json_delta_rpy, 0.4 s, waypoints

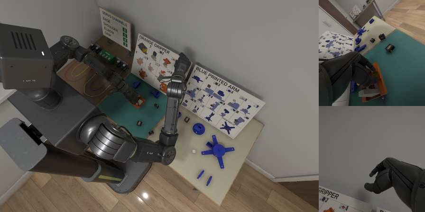R 583 -146 392, 63 56 -54, 68 -7 73, 11, tips 13 23 104, 13 56 105, 6 36 62, -9 33 56, -18 34 49. L 347 26 77, 0 0 -100, -16 99 0, 8, tips 11 -25 105, 15 -53 106, 6 -37 63, -9 -34 56, -18 -34 51. Base. Camera 80 -445 1049, 32 29 -90, 61 -79 -4

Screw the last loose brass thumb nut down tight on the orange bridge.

{"right": {"rotation": {"roll": 0.0, "pitch": -0.1, "yaw": 0.0}, "grip": 0.13, "thumb": {"thumb_x": 0.2, "thumb_y": 0.1, "thumb_z": 0.0}, "index": {"index_x": -0.1, "index_y": -0.5, "index_z": 0.0}, "middle": {"middle_x": -0.8, "middle_y": 0.0, "middle_z": -0.5}, "ring": {"ring_x": -0.1, "ring_y": 0.7, "ring_z": -0.8}, "little": {"little_x": 0.1, "little_y": 0.0, "little_z": 0.0}}, "left": {"position": {"x": 0.1, "y": 0.0, "z": -0.1}, "rotation": {"roll": 0.0, "pitch": 0.0, "yaw": -0.1}, "grip": 0.16, "thumb": {"thumb_x": 2.7, "thumb_y": 3.6, "thumb_z": 0.0}, "index": {"index_x": -1.6, "index_y": -3.4, "index_z": -0.1}, "middle": {"middle_x": 0.0, "middle_y": -0.3, "middle_z": -0.7}, "ring": {"ring_x": 0.0, "ring_y": 0.0, "ring_z": 0.1}, "little": {"little_x": 0.2, "little_y": 0.0, "little_z": 0.0}}}
